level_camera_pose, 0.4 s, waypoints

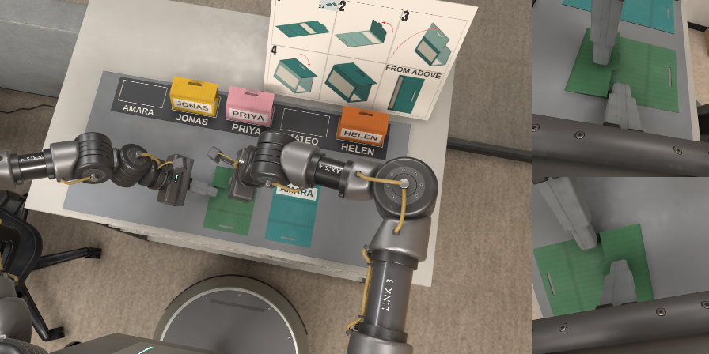R -91 1072 240, -33 94 7, 19 0 98, 0. L -147 1078 218, 76 63 -14, -19 0 -98, 0. Base. Camera 1879, -1 97 23, 100 1 0
R477768310467594507519500598000 L463770304576563486481500402000 B500500500

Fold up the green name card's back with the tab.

R477759312467594506519500598000 L463771304575564485481500402000
